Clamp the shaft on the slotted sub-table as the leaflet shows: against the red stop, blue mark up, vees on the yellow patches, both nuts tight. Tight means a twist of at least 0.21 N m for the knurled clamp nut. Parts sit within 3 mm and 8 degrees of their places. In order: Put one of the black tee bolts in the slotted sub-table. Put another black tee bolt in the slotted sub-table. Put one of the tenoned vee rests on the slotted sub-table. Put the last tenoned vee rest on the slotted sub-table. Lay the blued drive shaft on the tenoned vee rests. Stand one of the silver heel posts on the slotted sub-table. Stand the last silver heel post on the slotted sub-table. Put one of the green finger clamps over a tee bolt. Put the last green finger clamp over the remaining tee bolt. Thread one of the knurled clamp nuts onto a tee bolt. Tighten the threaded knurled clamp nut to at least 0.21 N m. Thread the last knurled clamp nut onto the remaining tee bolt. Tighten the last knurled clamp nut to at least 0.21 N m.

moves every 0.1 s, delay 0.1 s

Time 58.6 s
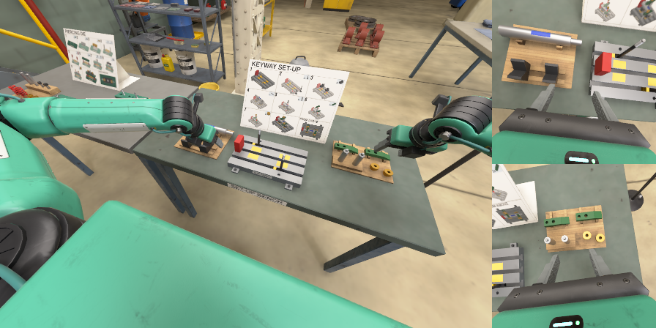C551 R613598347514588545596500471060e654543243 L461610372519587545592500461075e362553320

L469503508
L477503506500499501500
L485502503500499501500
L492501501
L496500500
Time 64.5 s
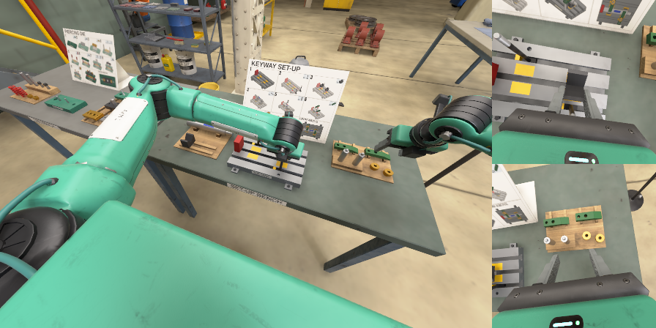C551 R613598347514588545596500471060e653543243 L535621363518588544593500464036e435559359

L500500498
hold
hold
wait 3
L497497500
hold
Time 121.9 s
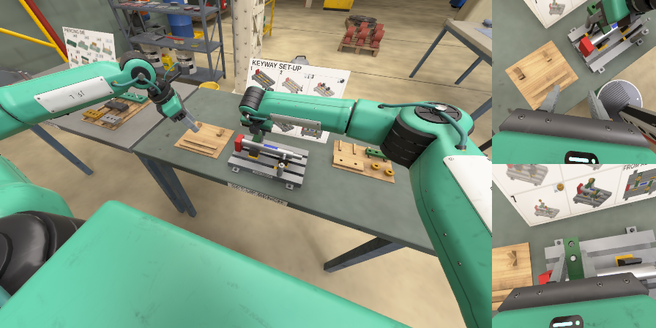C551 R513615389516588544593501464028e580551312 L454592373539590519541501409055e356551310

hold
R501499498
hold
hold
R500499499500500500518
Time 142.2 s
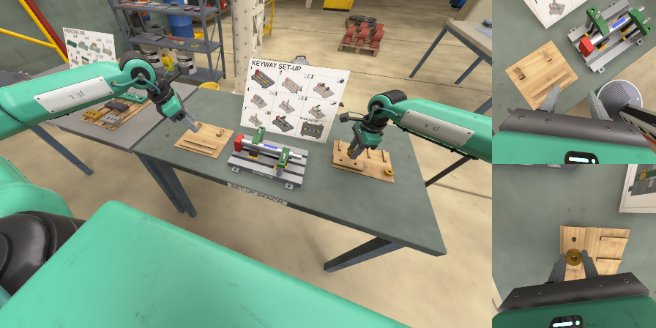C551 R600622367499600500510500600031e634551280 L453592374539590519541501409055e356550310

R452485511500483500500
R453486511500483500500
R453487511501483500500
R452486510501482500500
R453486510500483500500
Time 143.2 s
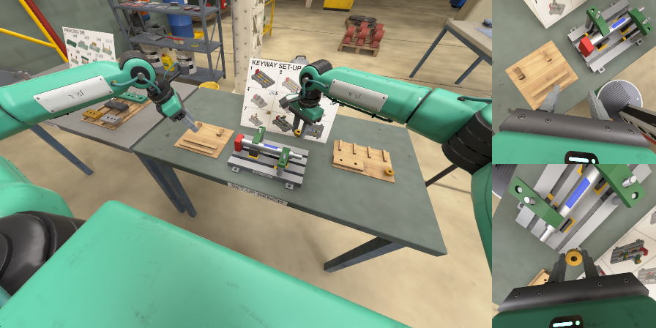C551 R546608380500600500446500584031e603546304 L453591373539590519541501409055e356551310

R454488511501483500500
R456491509500485500500
R460495508500486500500
R464498508501487500500
R471501506501489500500
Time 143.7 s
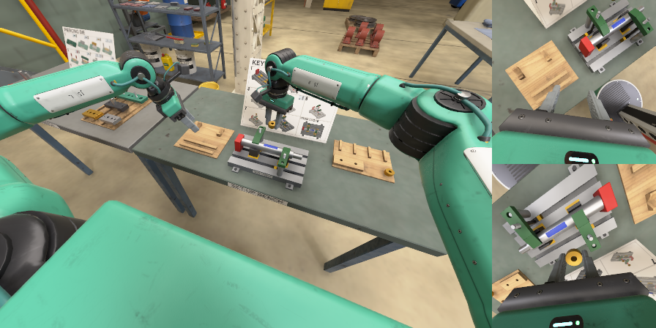C551 R522604386500600500423500564031e581544311 L454591373539590519541501409055e356550310

R478502504501492500500
R487502502500495501500
R493501500500497501500
R498500499
hold
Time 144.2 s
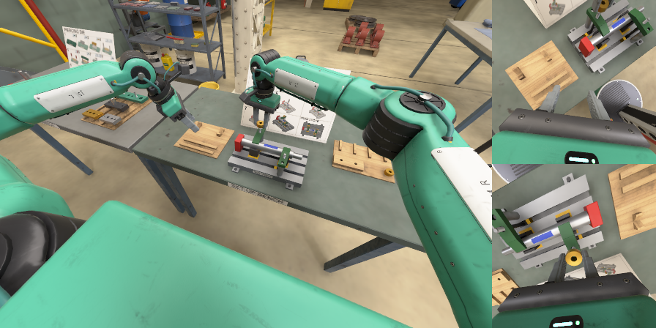C551 R513605388499600500416499554031e569546313 L454591373539590519541501409055e356550310

hold
hold
hold
hold
R501498498
hold
hold
R501499498
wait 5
R501502498
R501506498
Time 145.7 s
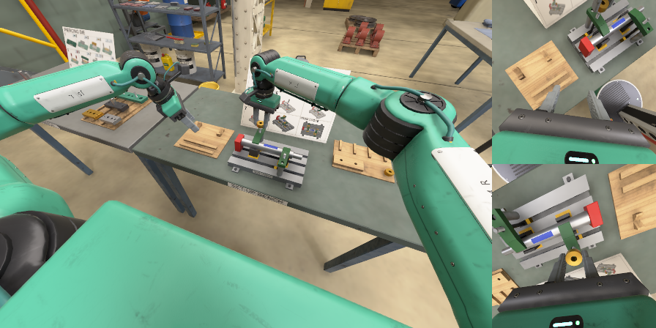C551 R513605388499600500416499555031e570546313 L454591373539590519541501409055e356551310

R501507498
R500506498
R500505498
R500504498
hold
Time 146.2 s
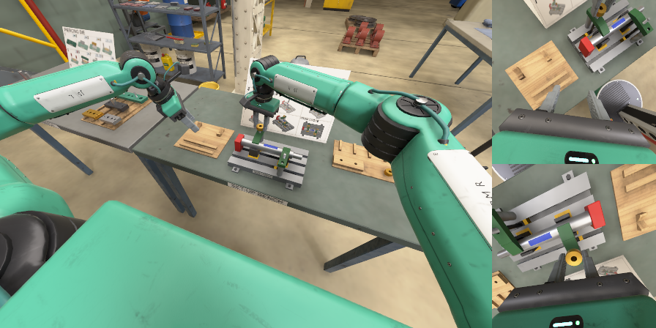C551 R513609388499600500416499555031e570548313 L454591373539590519541501409055e356550310

R501499498
hold
hold
hold
R500501498
R500504498
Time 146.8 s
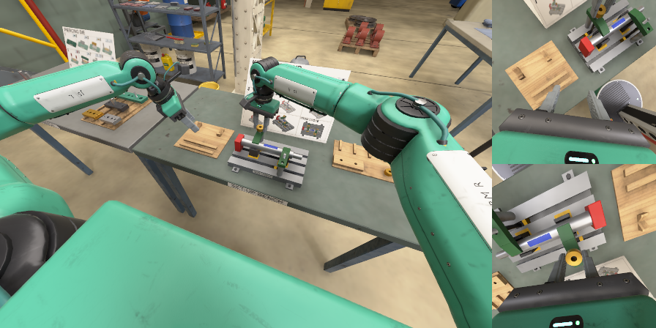C551 R513610388499600500416499555031e570549313 L454591373539590519541501409055e356551310

hold
hold
R501501499
hold
R501501499500503500500
R501501498500522500500
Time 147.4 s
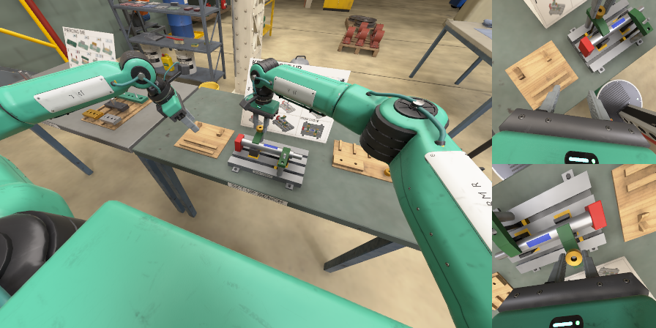C551 R513611388499600500416499555031e570549314 L454591374539590519541501409055e356551310

R501501498500542500500
R501501499500551500500
R501501499500553500500
R501501499501553500500
R500501499501553500500
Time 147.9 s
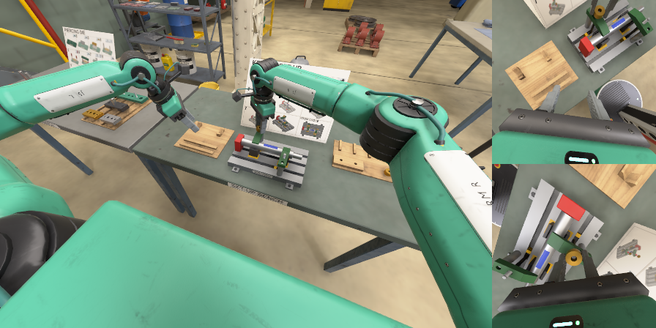C551 R513611388499600499473500596031e569549314 L454591374539590519541501409055e356551310

R501501499501553500500
R501501499501554500500
R501501499501553500500
R501501500501552500500
R501501500501553500500
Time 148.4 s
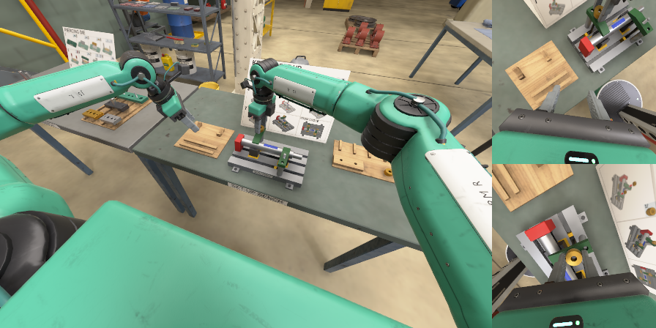C551 R513611388499600500574501568031e569547314 L454591374539590519541501409055e356551310

R501501499501554500500
R501501499501553500500
R501501499500552500500e495497500
R501501499500553500500
R501501499500554500500
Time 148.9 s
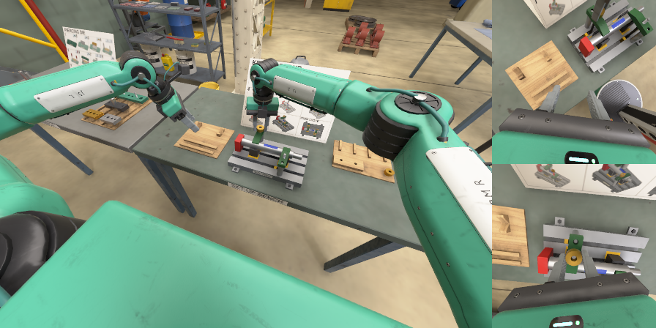C551 R513611388499600500597501474031e569545314 L454591374539590519541501409055e356551310

R501501499501553500500
R501501499501553500500
R501501499500553500500
R501501499500553500500
R501501499501553500500
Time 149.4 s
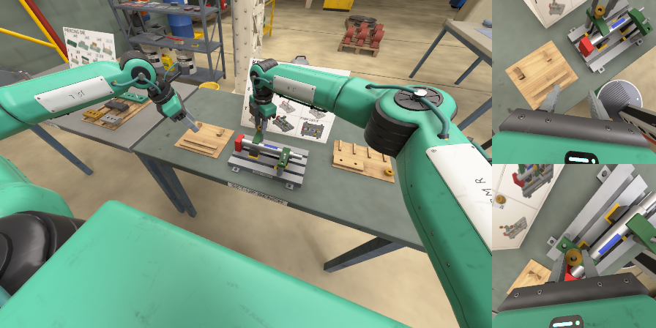C551 R513611388499600499530500404031e568544314 L454591374539590519541501409055e356551310

R501501499501552500500
R501500499501553500500
R501500499501549500500
R501500499501531500500
R502500499
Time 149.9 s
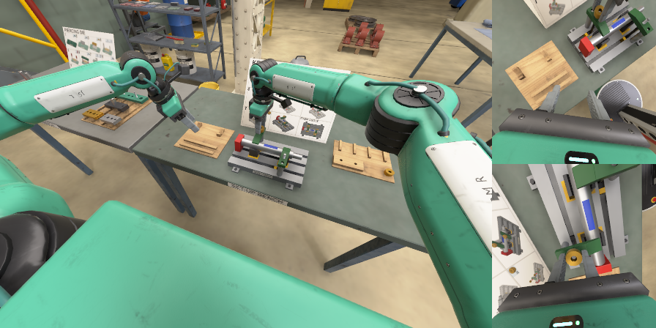C551 R513611388499600500441499419031e567542313 L454591374539590519541501409055e356551310

hold
hold
R501500499501500500510
hold
hold
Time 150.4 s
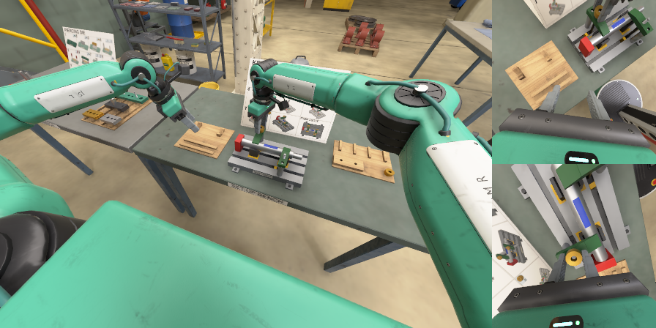C551 R513611388499600500437499422040e568542313 L454591374539590519541501409055e356551310

hold
R501499498500488500500
R501499498500466500500
R501499498500451499500
R500499498500446499500
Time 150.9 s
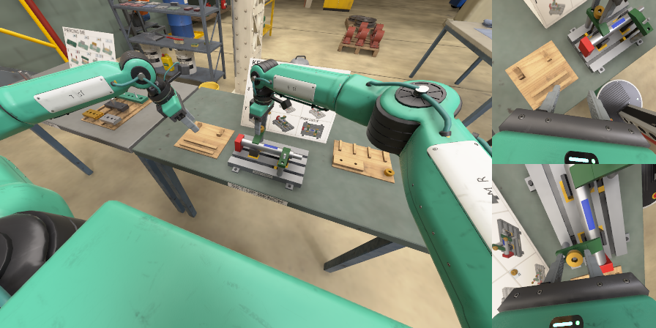C551 R513611388499600500467500405041e568543313 L454591373539590519541501409055e356551310

R499499499500447500500
R500499499500447500500
R501499498500446500500
R501499498500446500500
R501499498500447500500
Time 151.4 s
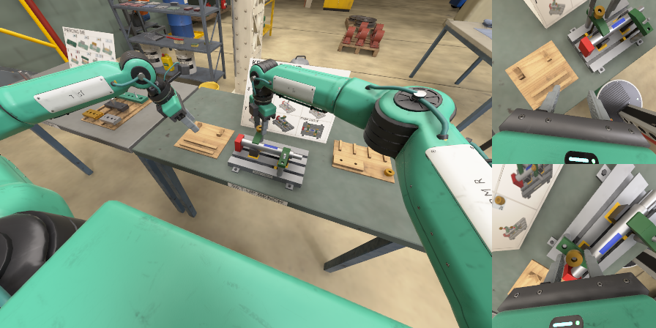C551 R513611388499600500556500417041e569545313 L454591373539590519541501409055e356551310

R500499498500447500500
R500499499500446500500
R501499499500446500500
R501499498500447500500
R501499498501447500500
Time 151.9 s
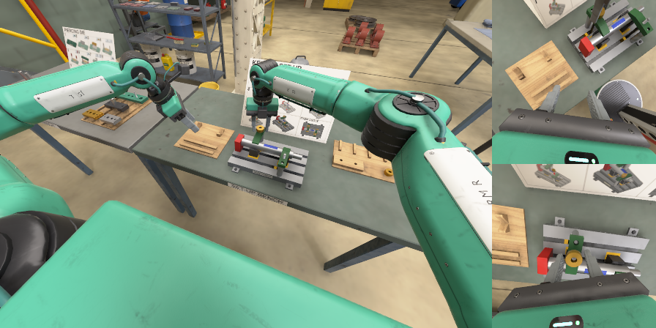C551 R513612388499600499599501515041e569547314 L454591373539590519541501409055e356551310

R501499499501447500500
R501499499500446500500
R500499498500446499500
R500499498500447500500
R500499498500446500500
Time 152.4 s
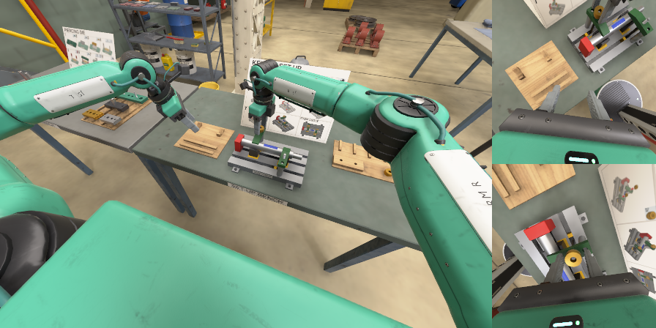C551 R513612388500600500547500588041e569548314 L454591373539590519541501409055e356551310

R501499498500446500500
R501499498500446500500
R501499499500447500500
R501498499500447499500
R500498498500446499500
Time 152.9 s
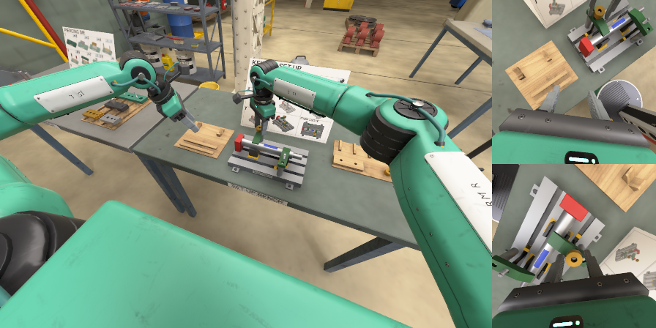C551 R513612388499600500441499580041e570550314 L454591373539590519541501409055e356551310

R500499498500446500500
R501499498500447500500
R501499498500447500500
R501499498500446499500
R501499499500458499500
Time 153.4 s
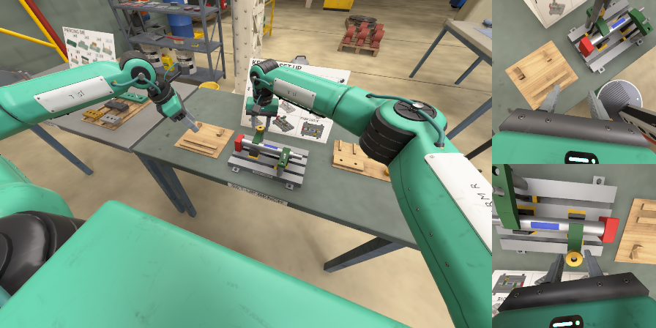C551 R513611388499600500400499501041e570551314 L454591373539590519541501409055e356551310

R500499499500481500500
R500499498500496500500
R501499498
R501499499500500500500
hold
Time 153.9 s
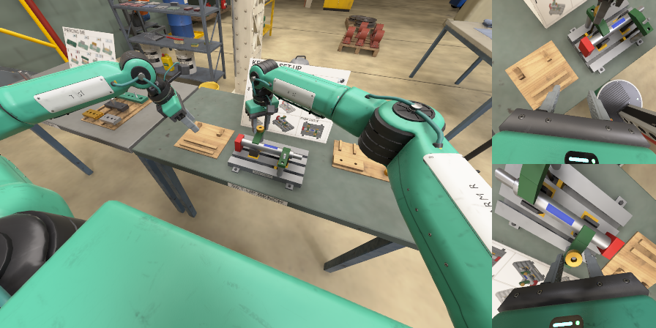C551 R513611388499600500407500464041e570551314 L454591373539590519541501409055e356551310

hold
R501499498500500500460
hold
hold
hold
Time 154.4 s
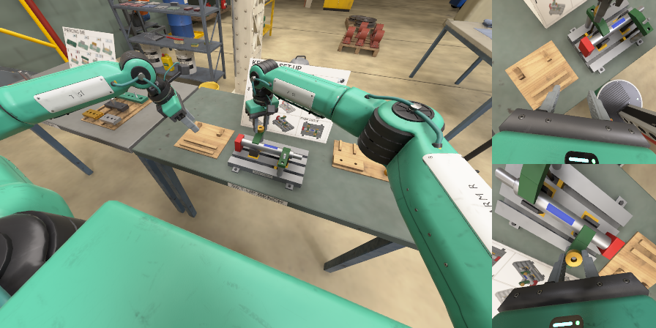C551 R513612388499600500407499463031e570551314 L454591373539590519541501409055e356551310

R501499498500513500500
R501499498500535500500
R501499499501549500500
R500499499501553500500
R500499499500553501500e495496500
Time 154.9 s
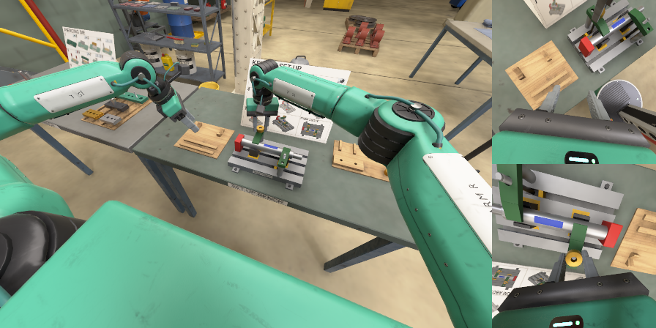C551 R513612388500600500400500508031e569551314 L454591373539590519541501409055e356551310

R501499499501554501500
R501499498501555500500
R500499499501554500500
R500499499501554501500
R501499499501554501500
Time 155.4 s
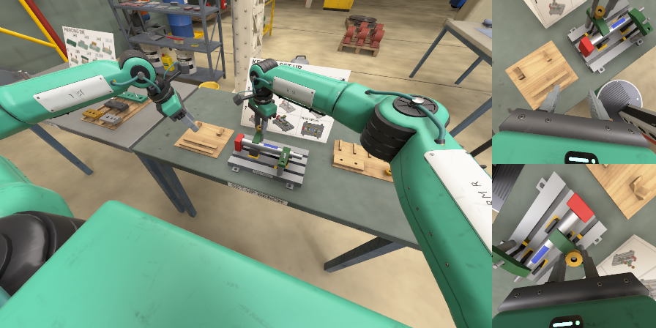C551 R513611388500600499455500589031e569548314 L454591373539590519541501409055e356550310

R501499499501554501500
R501499499501554500500
R500499499501554500500
R501499499501554500500
R501499499501554500500
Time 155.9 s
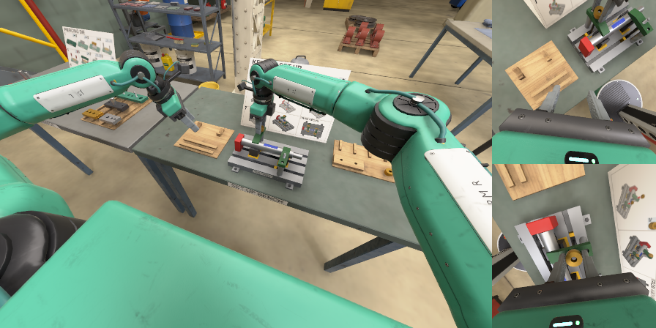C551 R513611388499600499554501584031e569547314 L454591374539590519541501409055e356550310

R501499499501553500500
R501499499501554500500
R501499499501554500500
R501499499500554500500
R501499499500554500500
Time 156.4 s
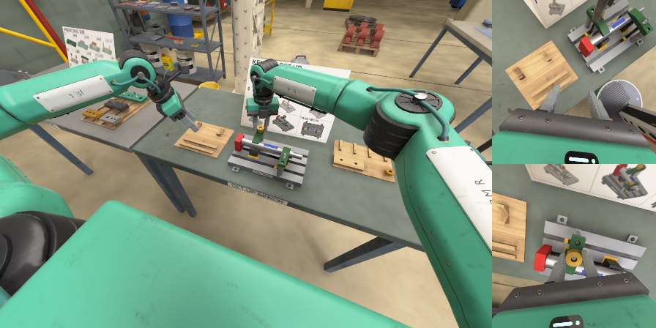C551 R513611388499600500599501487031e569545313 L454591373539590519541501409055e356550310

R501499498500554500500
R500499498501554500500
R500499499501554500500
R501499499500554500500
R501499499500554500500
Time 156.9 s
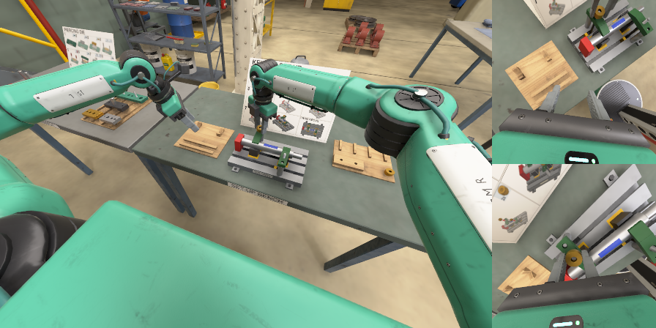C551 R513611388499600500539500408031e568544313 L454591373539590519541501409055e356550310

R501499499501554500500
R501499499501554500500
R501499499501554500500
R501499499501541500500
R501499499501520500500
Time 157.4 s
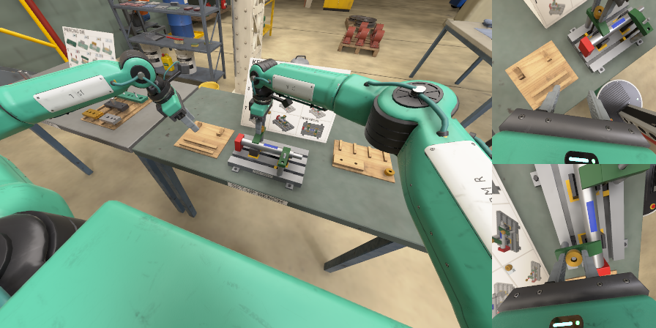C551 R513611388499600499443499418031e567542313 L454591373539590519541501409055e356550310

hold
hold
R501499499501500500510
hold
hold
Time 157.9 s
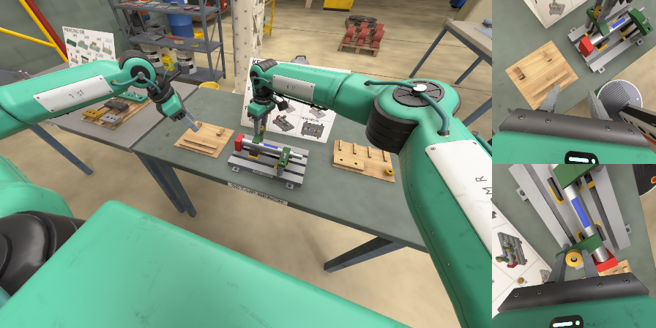C551 R513611388499600500435499424040e567542313 L454591373539590519541501409055e356550310

hold
R501498498500496500500
R501499498500477500500
R500499499500457500500
R500499498500448500500
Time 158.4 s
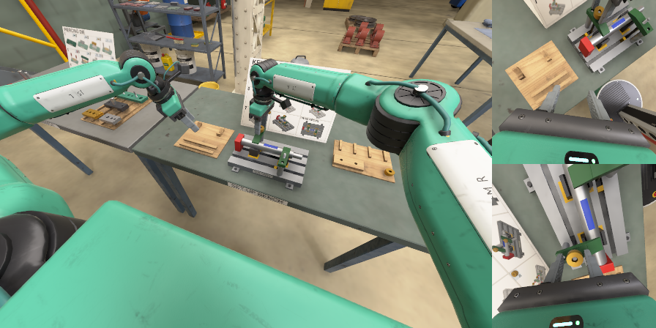C551 R513611388499600500465500406041e568542313 L454591373539590519541501409055e356550310

R501499498500447500500
R501499498500447500500
R500499499500446500500
R500499499500446500500
R500499498500446500500
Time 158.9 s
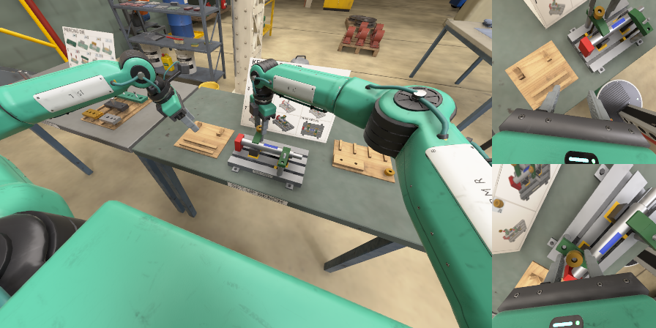C551 R513611388499600500562500422041e568545313 L454591373539590519541501409055e356550310

R501499498501446500500
R501499498501447500500
R501499498500447500500
R500499498500446499500
R500499499500446500500
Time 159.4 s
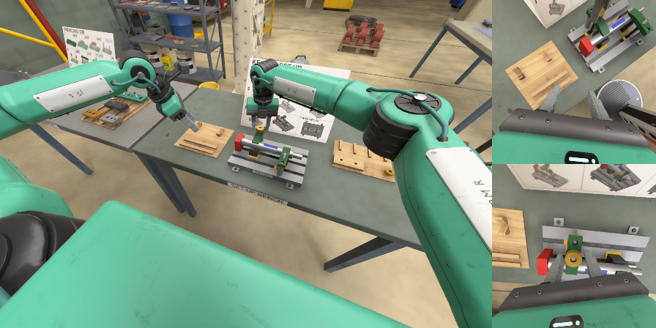C551 R513611388499600500599501512041e569547313 L454591373539590519541501409055e356550310

R500499499500446500500
R501499498500447500500
R501499498500447500500
R501499498500447500500
R501499498500447500500
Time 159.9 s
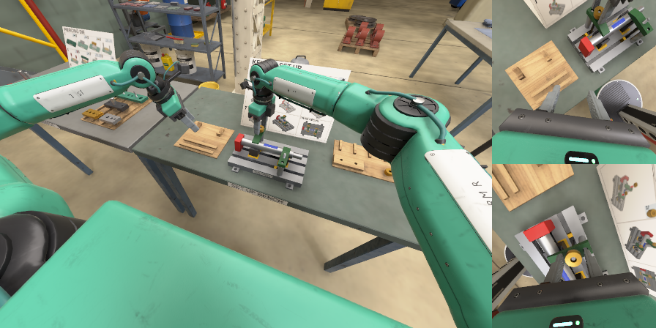C551 R513611388499600500550500587041e569548314 L454591373539590519541501409055e356550310

R500499499500446500500
R500499499500446500500
R501499498500446500500
R501498498500447500500
R501498498500447500500
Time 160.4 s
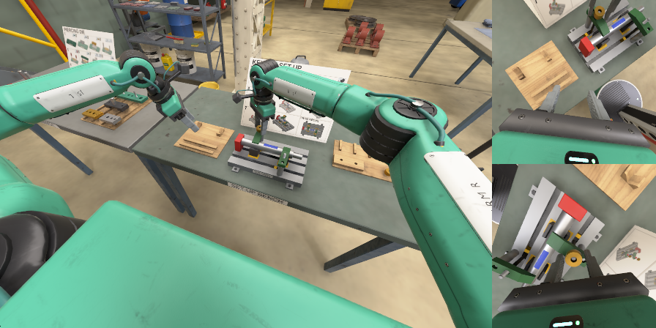C551 R513611388499600500451500587041e570549314 L454591373539590519541501409055e356550310

R500499499500447499500
R501499499500446499500
R500499498500446500500
R501499498500447500500
R501499498500450500500
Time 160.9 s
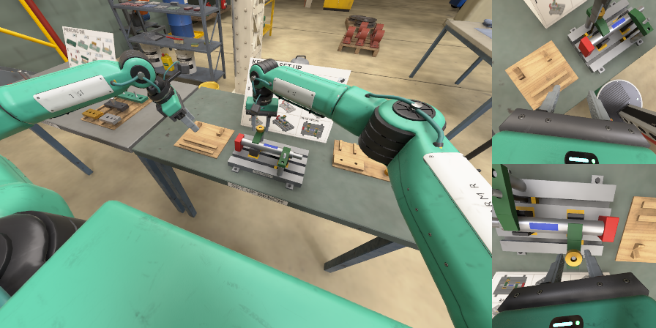C551 R513611388499600500400499493041e570550314 L454591373539590519541501409055e356550310

R501499498500469500500
hold
hold
R500499499500500500500
hold
